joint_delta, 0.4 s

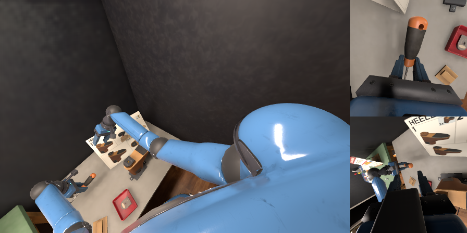R joints -24 43 61 38 -88 11, 616 168 361, -3 65 -76, 27 -72 -64, 48. L joints 29 20 68 15 -90 82, 515 388 132, 8 -25 -96, -93 -36 1, 27. Torso joints 843. Base. Camera 98 -39 986, 56 -33 -76, -51 -86 0

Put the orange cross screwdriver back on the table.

R500496509500497502500 L500496508500497501473 B551533483
